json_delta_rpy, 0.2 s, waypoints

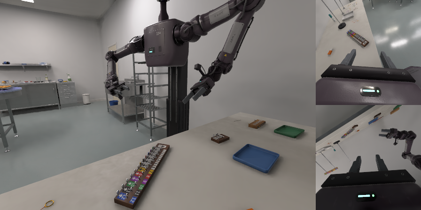R 364 -51 184, 12 99 -6, -92 13 37, 44. L 282 367 167, 83 -14 -53, -37 -86 -35, 75. Camera 849 722 295, -69 -69 -23, -70 71 -2

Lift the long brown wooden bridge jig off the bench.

{"right": {"position": {"x": 8.4, "y": 14.1, "z": 16.3}, "rotation": {"roll": 3.0, "pitch": 22.9, "yaw": 1.6}, "grip": 0.30}, "left": {"position": {"x": 22.7, "y": 5.1, "z": 8.5}, "rotation": {"roll": -1.8, "pitch": 1.9, "yaw": 4.0}}}
